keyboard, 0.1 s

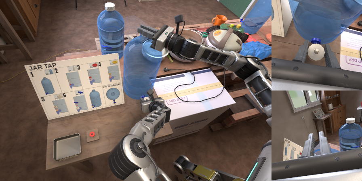R 53 344 546, -85 1 52, 52 0 85, 14. L 112 680 410, -23 64 73, 96 0 30, 39. Base. Camera 759, 7 82 56, 100 -8 0

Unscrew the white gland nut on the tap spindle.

L> d1 r1 s7 x1
